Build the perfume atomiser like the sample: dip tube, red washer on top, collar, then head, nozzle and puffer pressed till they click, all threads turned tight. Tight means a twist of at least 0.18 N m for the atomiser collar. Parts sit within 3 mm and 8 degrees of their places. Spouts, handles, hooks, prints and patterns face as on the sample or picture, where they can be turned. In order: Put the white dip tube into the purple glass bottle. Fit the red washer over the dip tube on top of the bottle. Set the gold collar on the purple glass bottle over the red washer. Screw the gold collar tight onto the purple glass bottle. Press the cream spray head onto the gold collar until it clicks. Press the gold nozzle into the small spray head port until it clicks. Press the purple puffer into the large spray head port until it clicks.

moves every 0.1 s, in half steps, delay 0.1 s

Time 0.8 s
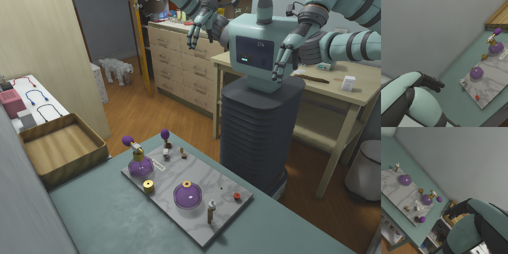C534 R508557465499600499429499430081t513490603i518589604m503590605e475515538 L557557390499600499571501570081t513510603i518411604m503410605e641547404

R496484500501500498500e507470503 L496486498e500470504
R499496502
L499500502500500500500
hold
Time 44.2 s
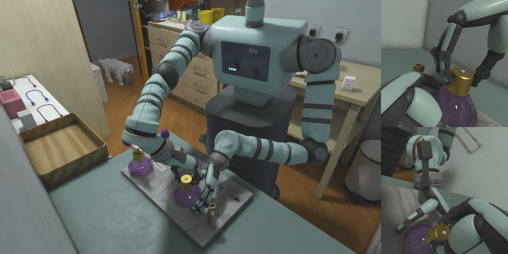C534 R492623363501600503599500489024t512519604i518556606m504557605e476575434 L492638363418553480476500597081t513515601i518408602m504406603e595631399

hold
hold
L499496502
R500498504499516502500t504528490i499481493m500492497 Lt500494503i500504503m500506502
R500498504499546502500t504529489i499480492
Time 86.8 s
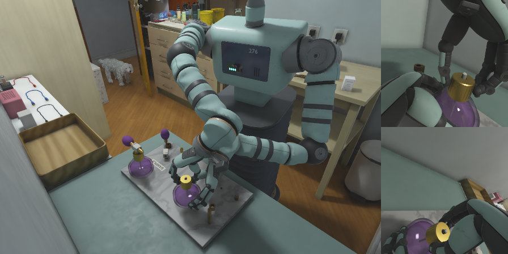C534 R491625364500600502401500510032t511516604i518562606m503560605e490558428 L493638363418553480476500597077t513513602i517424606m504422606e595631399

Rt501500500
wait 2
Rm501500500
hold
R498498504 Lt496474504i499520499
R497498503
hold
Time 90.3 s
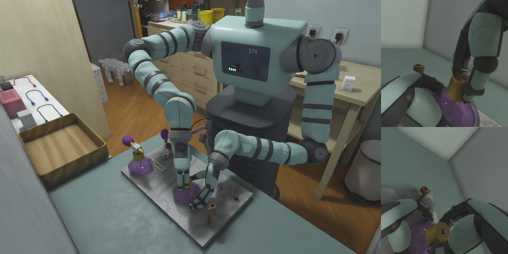C534 R491625364500600502492502400031t512517604i518560605m504560605e453559446 L492638363418553480476500597077t512512602i518424606m504422606e595631399

Rt500499500i500498500m500496500
R501496503i500501500m500495500
Rm500495500
Rt501506499i500496499m500499499
Rt501516497i500490498m500496498 Lt499473504
hold
Rt501516496i500490497m500495498
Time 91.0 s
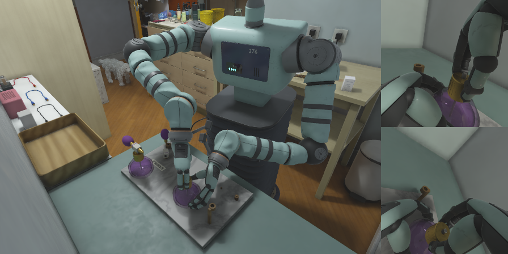C534 R491625364500600502492502400025t512519604i518558605m504556605e453559446 L492638363418553480476500597077t512512602i518424606m504422606e595631399

Rt502518495i499488496m500494497
R503498503500522500500t502519494i499487496m500493497
R503498503500564500500e535482472
R504496502501592503500t503520494i499486496
R502496501501602503500t504523493i499484495m500492497
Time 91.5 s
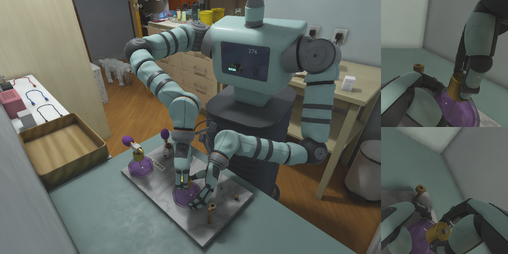C534 R491625364501600502471503404024t511520604i518557605m503556605e456557443 L492638363418553480476500597077t512512602i518424606m504423606e595631399

R502496501500604504500t505526491i499483494m500491497
R501496503500604504500t506527491i500482494m501490497
R499496502500604504500t508527490
R499496502500604504500i499483494m500489496
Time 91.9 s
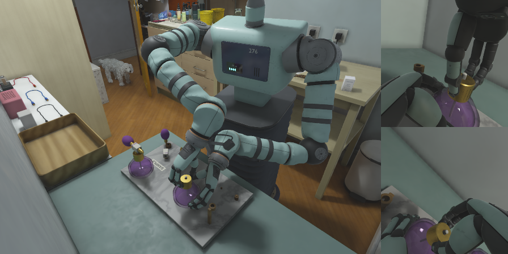C534 R491625364501600502413502451024t507520604i518556605m503557605e473554434 L493638363417553480476500597077t512513602i518424606m505423606e595631399

R501496503501580503500t513527491
R503496503499540502500
Rt518527491 Lt501473504i499519499m499509499
hold
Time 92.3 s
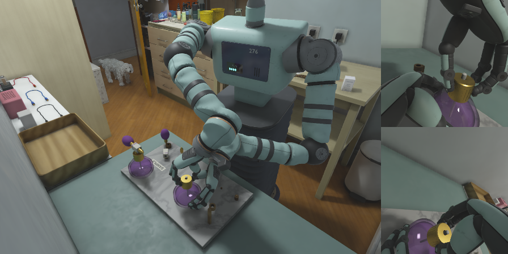C534 R491625364501600503400501503022t503521603i520555605m503557605e488558428 L493638363417553481477499597077t511513602i518424606m505423606e595631398

Rt519527490
hold
Rt518528489i497484494
Lt503473505
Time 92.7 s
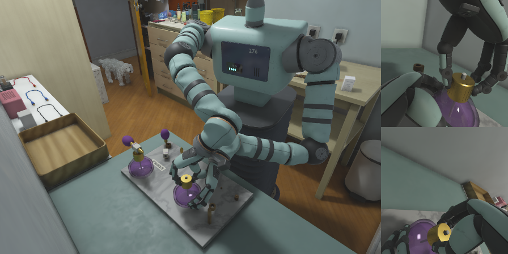C534 R491625364500600502400500505023t509520604i519555605m503557605e489558428 L493638363417553481477500597076t511513602i518425606m504423606e596631398

hold
Rt506515496i499491497m501494498
Rt499500500i501500500m500499500
Rt499499500i501501500m500501500
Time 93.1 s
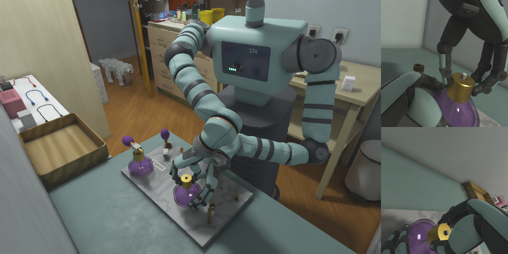C534 R491625364500600502400500504024t511520604i519555605m503557605e488558428 L493638363417553481477500597077t511513602i518425606m504423606e596631398

Rt500499500i500502500m500501500 Lt504473505i498518499m500508500
Rt500499500i499502500m500502500
Rt500498500i499502500m500503500
Rt502494500i499506500m500505500
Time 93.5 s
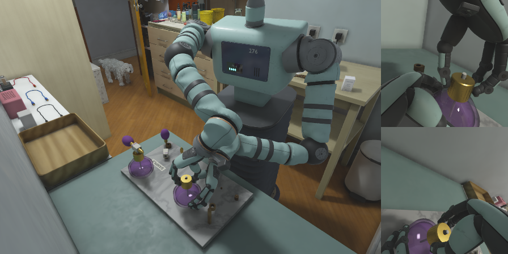C534 R491625364500600502400500505028t510518604i520558605m503559606e489558428 L493638363418553480476500597077t513513602i518425606m504423606e595631399

Rt502496500i499507500
Rt502498500i499505500
Ri499501500m501501499
Rt501501500
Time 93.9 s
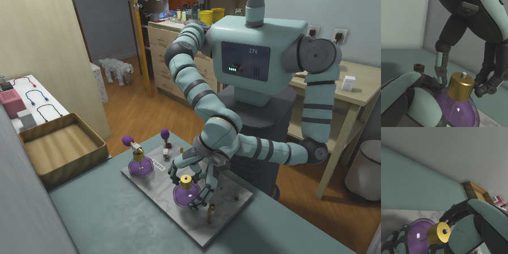C534 R491625364500600502400500505038t511514604i518564605m503564606e489558428 L493638363418553480476500597077t513513602i518424606m504423606e595631399

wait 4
R498496504
hold
R498496504
Lt501473504
hold
hold
R501486503
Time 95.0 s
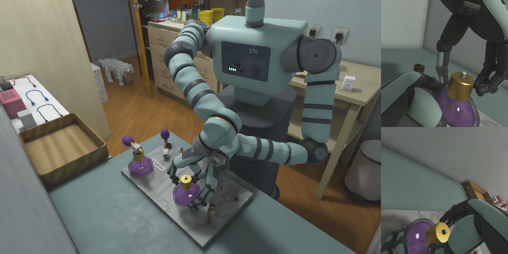C534 R491625364500600502400500505037t512515604i518564605m503564605e488558428 L493638363418553479476500597076t513512603i518424606m504422606e595631399

R501474503
R498464505500496500500
R497458507500490500500
R495468511500478500500
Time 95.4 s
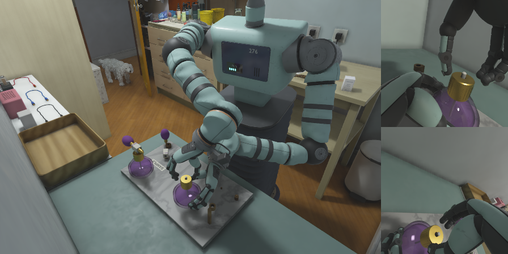C534 R491619364500600502400500503037t512515604i518564605m503564605e487554429 L493638363418553480476500597076t513512602i518424606m504422606e595631399

R494480513500468500500
R496488514501464498500e460478515
R496490514501464498500 Lt500473504m501510499
R495490515500464500500
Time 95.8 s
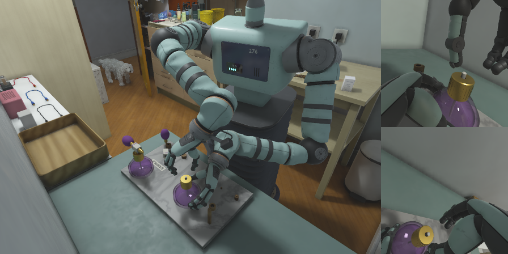C534 R490616366500600502402500479037t512515604i518564605m503564605e479548432 L492638363418553479476500597076t513512602i518424606m504422606e595631399

R495490515498464499500
R493490516498462499500
R493490516500462500500
R493490519501464498500
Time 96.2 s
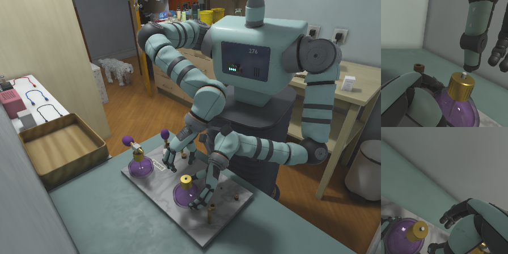C534 R489614369499600501412500452037t512515604i518564605m503564605e469545437 L492638363418553480476500597076t513512602i518424606m504422606e595631399

R492490523501464498500
R492492523500464500500
R492494523498464499500
R493496521501464498500
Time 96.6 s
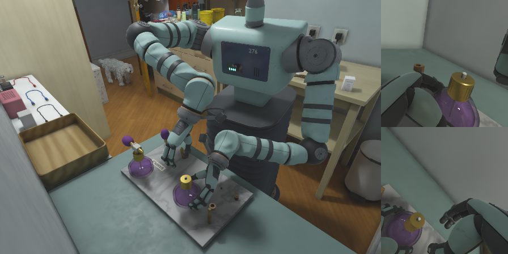C534 R487613373499600501429500430037t512515604i518564605m503564605e459545443 L492638363418553480476500597076t513512602i518424606m504422606e595631399

R493496519501464498500
R493496519500464500500
R493496521500464500500
R492496523500464500500
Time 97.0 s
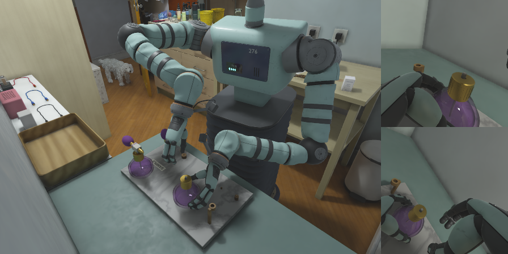C534 R485612377499600501451501413037t512515604i518564605m503564605e450547451 L492638363418553480476500597076t513512603i518424606m504422606e595631399

R491498524498464499500
R490498526499464497500
R490498526501464498500
R490498526500464500500
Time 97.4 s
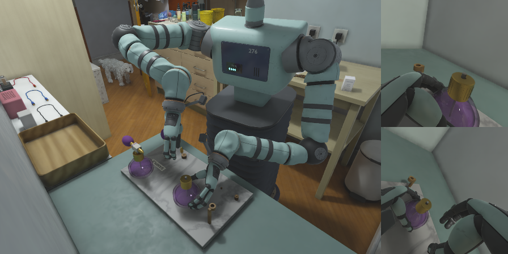C534 R483612383500600500477500403037t512515604i518564605m503564605e442550459 L492638363418553480476500597076t513512603i518424606m504422606e595631399

R490498526500464500500
R490496526500464500500
R493498525500462500500
R493498525501462498500
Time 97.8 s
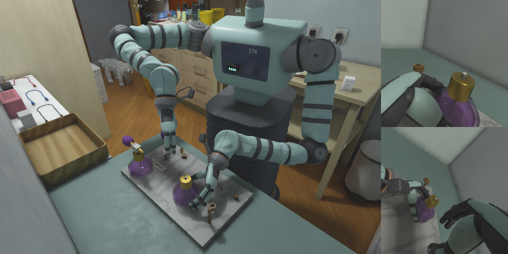C534 R481612388500600500505500400037t512515604i518564605m503564605e436552468 L492638363418553480476500597076t513512603i518424606m504422606e595631399

R490498526501464498500 Lt499473504
R490496526500464500500
R491498524500464500500
R491498524500462500500
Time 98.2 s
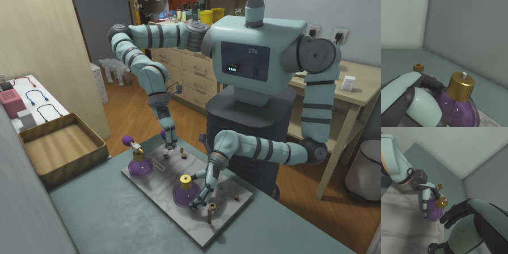C534 R479612393500600500529500404037t512515604i518564605m503564605e433553476 L492638363418553480476500597076t513512602i518424606m504422606e595631399

R493498525500462500500
R492498527500464500500
R491498524500464500500
R492500523500462500500
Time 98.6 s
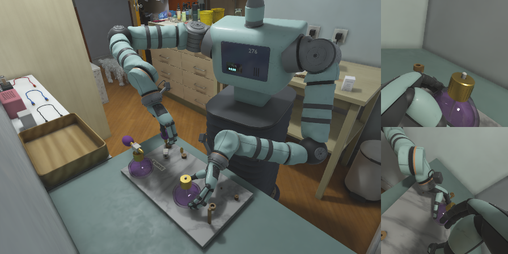C534 R476612399501600500557499418037t512515604i518564605m503564605e431555481 L492638363418553480476500597076t513512602i518424606m504422606e595631399

R494500522500462500500
R494502517500462500500
R495504515500462500500
R495510520500464500500
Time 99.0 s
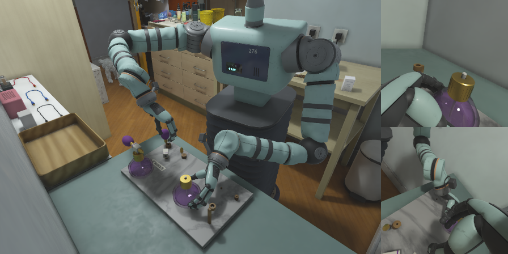C534 R475613403501600500578499437037t512515604i518564605m503564605e430559484 L492638363418553480476500597076t513512602i518424606m504422606e595631399

R493516525501464503500
R491522524501464503500
R493526521500464500500
R496528518500462500500
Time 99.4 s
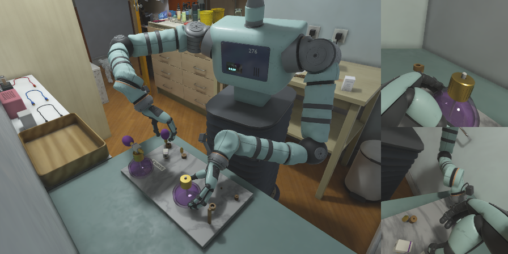C534 R473618408500600500592500461037t512515604i518564605m503564605e430564484 L492638363418553480476500597076t513512602i518424606m504422606e595631399

R497528516500464500500
R495528515500464500500e507516481
R496528514502464501500
R497528512501468503500
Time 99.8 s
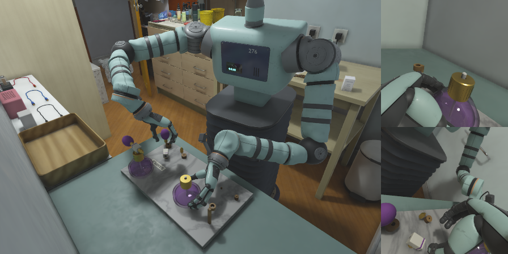C534 R472624411501600500599499485037t512515604i518564605m503564605e431569481 L492638363418553480476500597076t513512602i518424606m504422606e595631399

R499530511499474502500
R500526509500484500500
R500520504
R502510501
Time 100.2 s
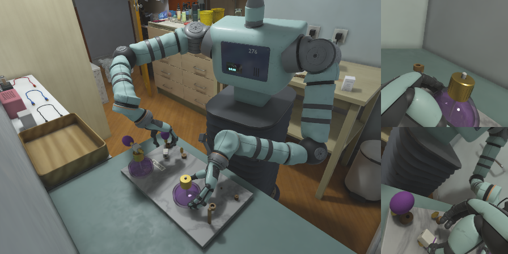C534 R471631413501600500600499505037t512515604i518564605m503564605e432572478 L492638363418553480476500597076t513512602i518424606m504422606e595631399

hold
R502498501
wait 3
R503496499
hold
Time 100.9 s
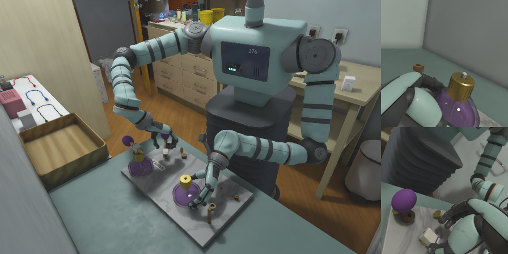C534 R471632413501600500600499505037t512515604i518564605m503564605e433574478 L492638363418553480476500597076t513512602i518424606m504422606e595631399

hold
hold
R504506502499502502500i500499500m500499500
R506514501t501510499i500494500m500497500
R504520502t501502500i500499500m500499500 Lt498473504i500519499m500509499
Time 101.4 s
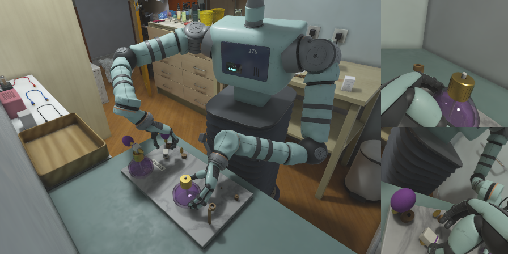C534 R471632413501600500600499504037t512515604i518564605m503564605e433574478 L492638363418553480476500597076t513512602i518424606m504422606e595631399

R502524501t501506500i500496500m500498500
R502522501t502518495i500487497m500493498
R502516501t500502500i500498500m500499500
R502508501t499494501i500504501
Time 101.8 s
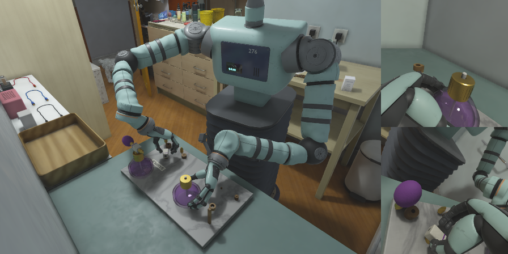C534 R471638413500600500600500504022t513524603i518557605m504560604e434577478 L492638363418553480476500597076t513512602i518424606m504422606e595631399

Rt499489502i500507501
Ri500503501m500501501
Rt500497500i500501500
hold
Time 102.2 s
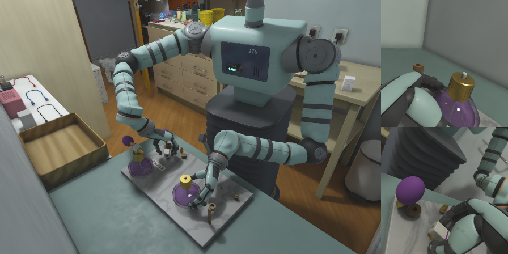C534 R471640413500600500600500504030t513519604i518561605m503561605e434578478 L492638363418553480476500597076t513512602i518424606m504422606e595631399

R503496503t500501500
R505496504
R505496502
hold
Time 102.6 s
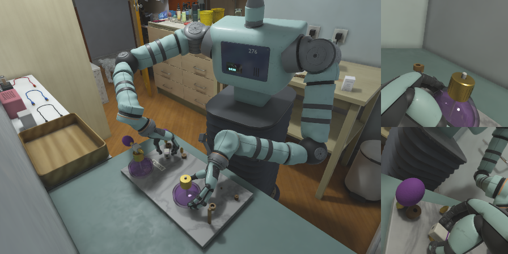C534 R472639413500600500600500504031t513518604i518561605m503561605e434578478 L492638363418553480476500597076t513512602i518424606m504422606e595631399

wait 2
Rt500504500i500495500m500495500
hold
Rt500504500i500495500m500495500
Rt500504500i500495500m500495500
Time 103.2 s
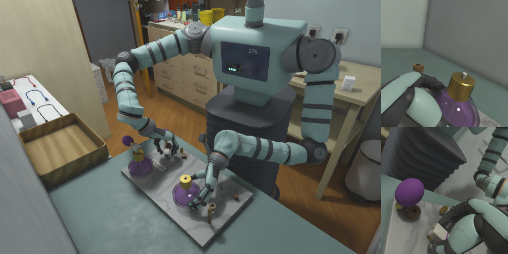C534 R472639413500600500600500504025t513521604i518558605m503558605e434578478 L492638363418553480476500597076t513512602i518424606m504422606e595631399

Rt500504500i500495500m500495500
Ri500495500m500495500
Rt500499500i500495500
Rt500504499i500497499m500498499
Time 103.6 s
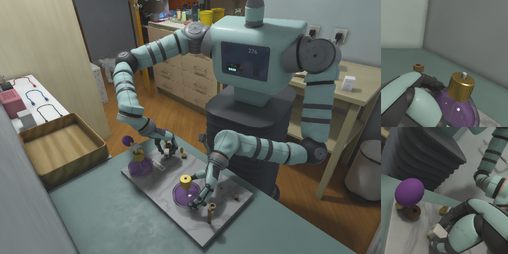C534 R472639413500600500600500504016t513524605i518553606m503553606e434578478 L492638363418553480476500597076t513512602i518424606m504422606e595631399

Rt501513496i499494497m500497498
Rt502522493i499490496m500495497
Rt502522492i499488495m500494497
Ri500487495m500493497
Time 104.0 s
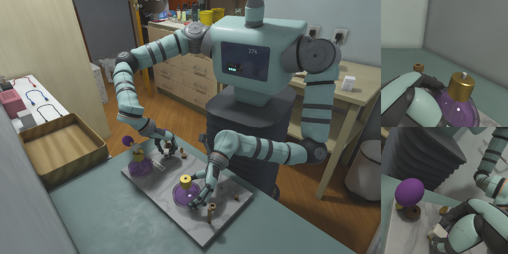C534 R472639413500600500600500504014t513525604i517551605m503552605e434578478 L492638363418553480476500597076t513512602i518424606m504422606e595631399

hold
hold
R502486501t503528487i498481491m501489495
R502476501t504533483i498478489m501488494
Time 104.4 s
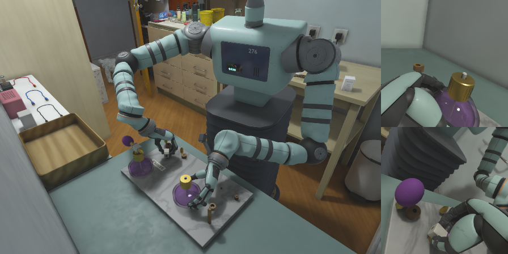C534 R472639413500600500600500504013t513526604i518551605m503552605e434578478 L492638363418553480476500597076t513512602i518424606m504422606e595631399

R505466494500506500500t504533483i500476489m501487494 Lt499473505i498519500
R507460484500512500500t503533483i503476489m501489495
R512466473500522500500t502533483
R516474465500532500500 Lt499474504i499520499
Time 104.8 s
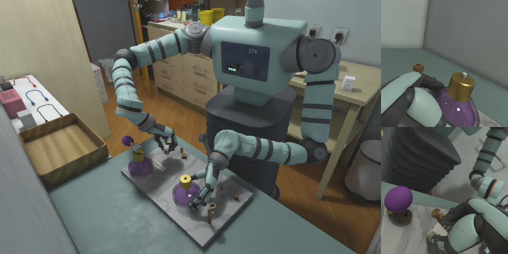C534 R473633411500600500600500499012t514526604i518551605m504551605e433575478 L492638363418553480476500597077t513513603i518423606m504422606e595631399

R518476460500536500500e504486486
R519476458499536497500e505484485
R520476456498538499500
R519478458498538499500
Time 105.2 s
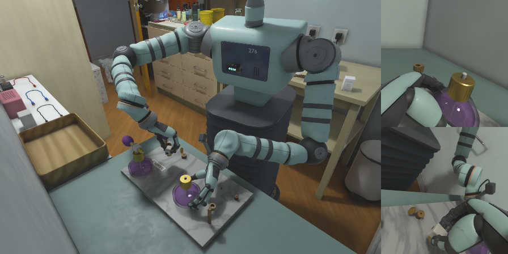C534 R476629404500600500597500477012t513526604i517551605m504551605e434571475 L492638363418553480476500597077t513512603i518424606m504422606e595631399

R519476458498536499500
R517476457500536500500
R517476457498536499500
R519476458498536499500
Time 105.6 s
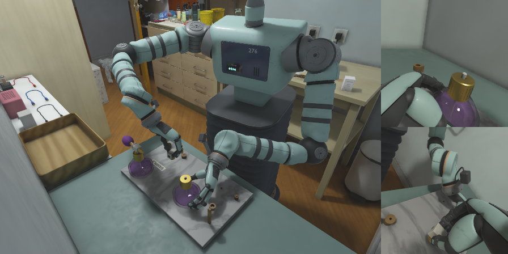C534 R480624393501600500585499448012t513526604i517551605m504551605e435568471 L492638363418553480476500597077t513512603i518424606m504422606e595631399

R519476458498538499500
R519476458498538499500
R519476458500536500500 Lt498473504
R519476458500536500500e520464465
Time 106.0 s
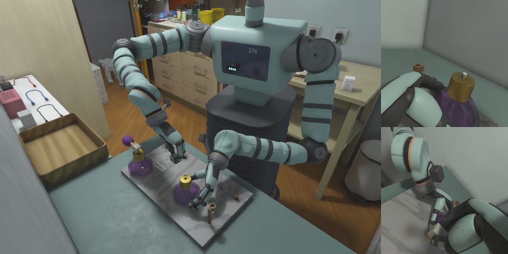C534 R484619383501600499567498426012t513526604i517551605m504551605e438562465 L492638363418553480476500597077t513512603i518424606m504422606e595631399

R520476456498538499500e525460465
R519476458498538499500
R519474458498536499500
R519478458500536500500
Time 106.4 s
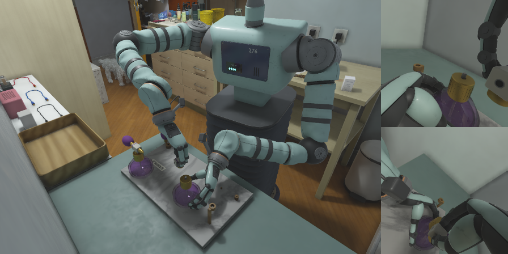C534 R488614373502600499544498410012t513526604i517551605m504551605e443553458 L492638363418553480476500597077t513512603i518424606m504422606e595631399

R517482464500534500500
R513488471498530499500
R508500482498518499500
R503512493
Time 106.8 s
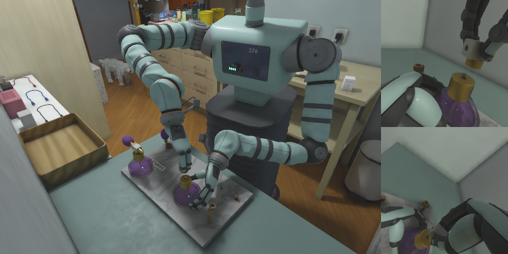C534 R491611365502600498520498402012t513526604i517551605m504551605e450549451 L492638363418553480476500597077t513512603i518424606m504422606e595631399

R503510499
hold
R501498503
Rt502534483
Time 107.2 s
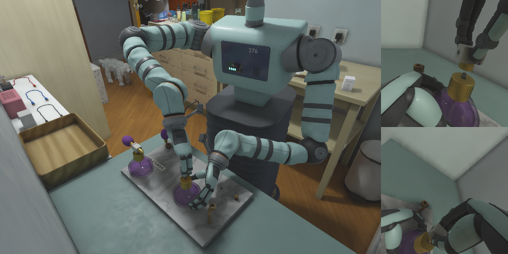C534 R492613364502600498518498402012t513526604i517551605m504551605e451550449 L492638363418553480476500597077t513512603i518424606m504422606e595631399

hold
hold
hold
R498498504
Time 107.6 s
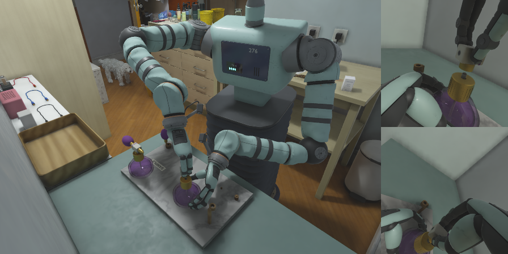C534 R492613364502600498518498402012t512526604i517551605m504551605e451550449 L492638363418553480476500597077t513512603i518424606m504422606e595631399

hold
hold
hold
R502500501500504500500 Lt497473504m501510500
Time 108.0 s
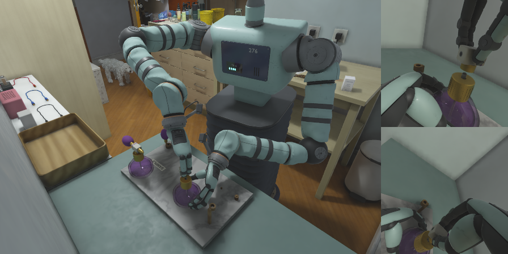C534 R491614364502600498518498402012t512526604i517551605m504552605e450550450 L492638363418553480476500597077t513512603i518424606m504422606e595631399

R502504501502508501500
R502506501502506501500
R500508500500504500500
R499508502
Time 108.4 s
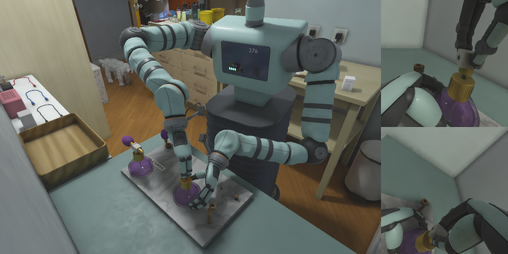C534 R492615364501600499514499401012t512526604i517551605m504552605e451550449 L492638363418553480476500597077t513512603i518424606m504422606e595631399

R501508503
R501510503
R501510503
R499512502
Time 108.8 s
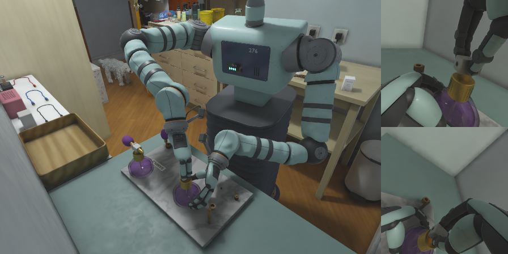C534 R492617364502600498513498401012t511526604i517551605m504552605e451551448 L492638363418553480476500597077t513512603i518424606m504422606e595631399

R499514502
hold
hold
R499508502 Lt499487503i500510500m500505500
R499504502 Lt500499500i500500501m500501500
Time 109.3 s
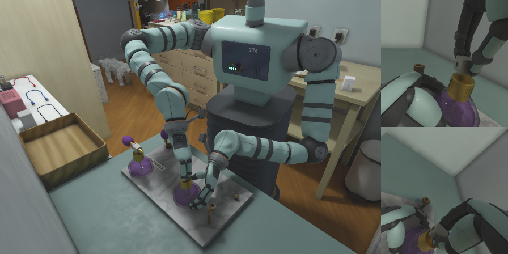C534 R492617364502600498513498401012t511526604i517551605m504552605e451552448 L492638363418553480476500597077t513512603i518424606m504422606e595630399

R500502500t505534483i499478489 Lt500501499i500499500m500499500
R500498500 Lt499501499i499499500m500498500
Lt499502499i499499500m500498500
Lt499503498i500498500m500497500
